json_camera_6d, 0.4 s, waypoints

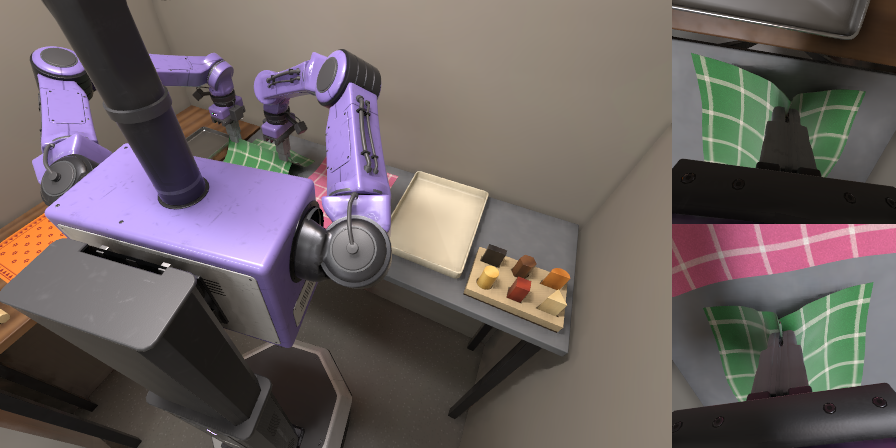R -154 -205 987, 2 65 76, -50 67 -55, 2. L -320 -276 1054, 2 65 76, 50 -67 55, 2. Base. Camera 693, -2 -65 -76
{"right": {"position": [-0.154, -0.205, 0.987], "rotation": [0.867, 0.369, -0.334, -0.498, 0.667, -0.555], "gripper": 0.002}, "left": {"position": [-0.320, -0.276, 1.054], "rotation": [-0.866, -0.370, 0.337, 0.500, -0.668, 0.551], "gripper": 0.002}, "base": [0.000, 0.000, 0.000]}

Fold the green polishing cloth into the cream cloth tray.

{"right": {"position": [-0.141, -0.255, 0.893], "rotation": [0.833, 0.405, -0.376, -0.551, 0.655, -0.516], "gripper": 0.006}, "left": {"position": [-0.300, -0.334, 0.966], "rotation": [-0.832, -0.430, 0.351, 0.555, -0.655, 0.513], "gripper": 0.004}, "base": [0.000, 0.000, 0.000]}
